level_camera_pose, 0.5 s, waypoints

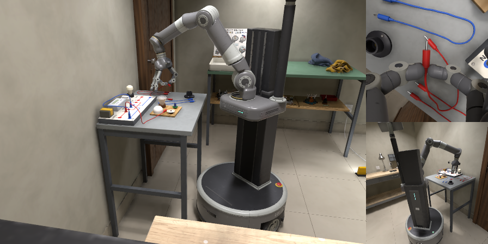R -101 492 1780, 21 97 -10, -90 15 -41, 4, tips 0 -16 158, 30 97 175, 0 11 160, -30 107 171. Base. Camera 1396, 0 39 92, 100 1 0
R475623695521597490410515459004t500500500i500500500m500500500r500500500 B500500500

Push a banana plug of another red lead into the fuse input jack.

R472623690526596494408526531000t500509494i500499500m500485491r500503498
